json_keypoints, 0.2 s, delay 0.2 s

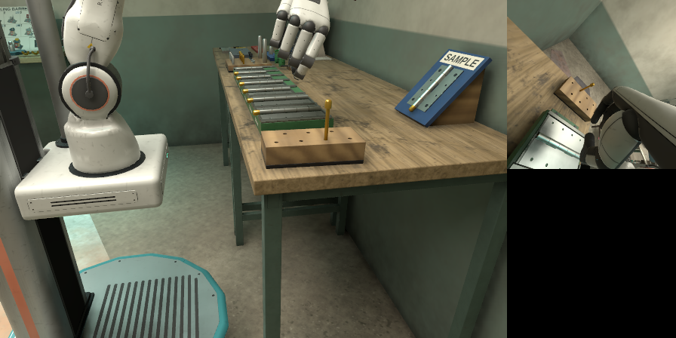R 498 -40 953, -31 7 -95, -15 -99 -2, 12, tips 24 43 154, 25 90 157, 9 62 105, -14 57 94, -31 55 84. Base. Camera 286 -827 1118, 13 89 -43, 99 -16 -2
{"arm": {"points": [535.4, -48.6, 1066.6, 500.1, -24.7, 953.3, 495.3, -56.1, 952.6], "thumb": [24.4, 43.0, 154.3], "index": [24.5, 90.4, 156.8], "middle": [9.1, 61.5, 105.0], "ring": [-13.9, 57.0, 93.9], "little": [-30.5, 55.4, 84.5]}, "base": [0.0, 0.0, 0.000]}

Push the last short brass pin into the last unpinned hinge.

{"arm": {"points": [577.6, -150.3, 1063.5, 518.9, -124.4, 960.9, 513.8, -155.8, 960.8], "thumb": [24.4, 42.8, 154.1], "index": [24.9, 89.4, 156.2], "middle": [8.9, 62.1, 105.1], "ring": [-13.9, 57.0, 94.0], "little": [-30.1, 55.5, 84.3]}, "base": [0.1, 0.0, 0.000]}
